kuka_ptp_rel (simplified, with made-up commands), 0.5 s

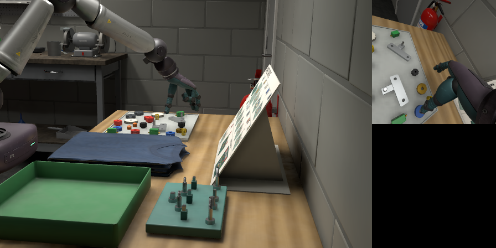R joints -39 39 2 78 0 26 -1, 546 429 92, 0 0 -100, 75 66 0, 96, tips 15 -12 123, 24 105 124, 6 106 125, -10 40 66, -21 39 60. Torso joints 594. Base. Camera 735 -1097 412, -11 97 -24, 99 12 2

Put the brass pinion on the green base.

PTP_REL {A1 -0.20, A2 -0.46, A3 -0.27, A4 -0.51, A5 0.33, A6 0.96, A7 -0.19}
SET_torso({t1 -20.7})
